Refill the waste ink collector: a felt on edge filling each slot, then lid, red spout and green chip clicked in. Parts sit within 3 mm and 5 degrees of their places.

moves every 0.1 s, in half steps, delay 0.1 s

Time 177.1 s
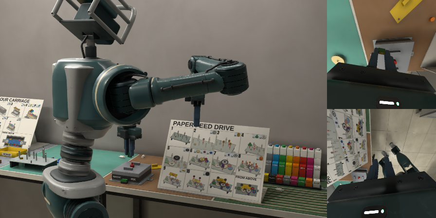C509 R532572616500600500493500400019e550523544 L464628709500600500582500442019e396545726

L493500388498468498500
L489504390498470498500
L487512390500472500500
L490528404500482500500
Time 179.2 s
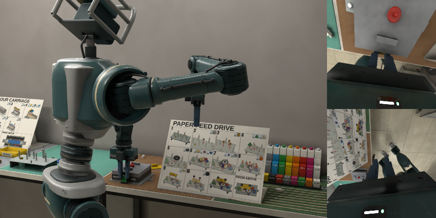C509 R532572616500600500493500400019e550523544 L461642674501600500594499467019e415560726

L498520502
L498518502
hold
hold
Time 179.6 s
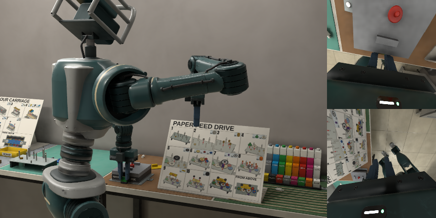C509 R532572616500600500493500400019e550523544 L461644674501600500594499467019e415561726

hold
L498510502
L498504502
L498500502
L500498502
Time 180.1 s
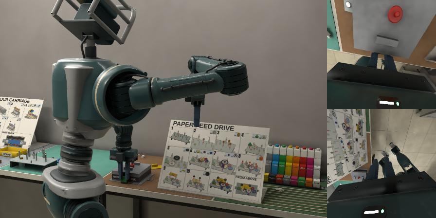C509 R532573616500600500493500400019e550523544 L461644674501600500594499467019e415561726

L500496502
hold
hold
L500500502502500500513
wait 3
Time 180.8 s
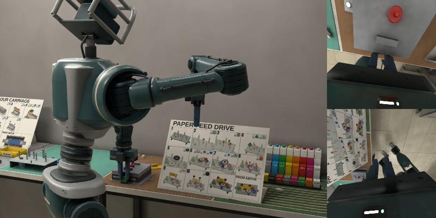C509 R532572616500600500493500400019e550523544 L461643674501600500594499467019e415561726

hold
hold
hold
hold
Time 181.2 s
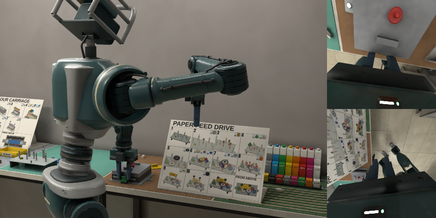C509 R532572616500600500493500400019e550523544 L461643674500600500594500467032e415561726

L500480500
L500456500500500500528
L500428500
L500408502e487454510
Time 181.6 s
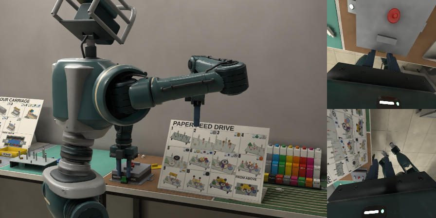C509 R532572616500600500493500400019e550523544 L461639674500600500594500467033e414559726

L500400500
L502416500
L500452500
L500486502500500502500
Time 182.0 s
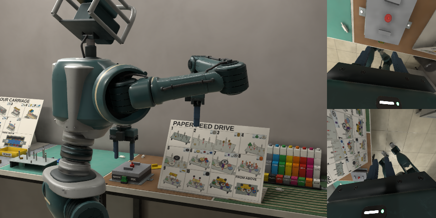C509 R532572616500600500493500400019e550523544 L461620674501600500594499467060e411550728

hold
hold
hold
hold
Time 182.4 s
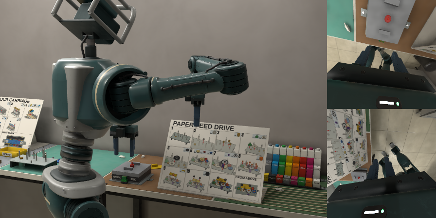C509 R532572616500600500493500400019e550523544 L461618674500600500594500467060e411549728

hold
hold
hold
hold
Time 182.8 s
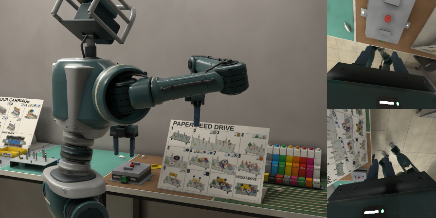C509 R532572616500600500493500400019e550523544 L461618674500600500594500467060e411549728

hold
hold
hold
hold
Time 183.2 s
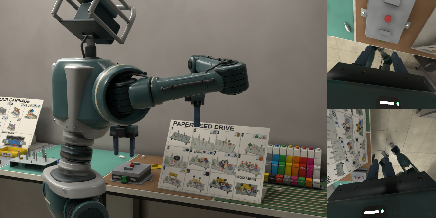C509 R532572616500600500493500400019e550523544 L461618674500600500594500467060e411549728

done
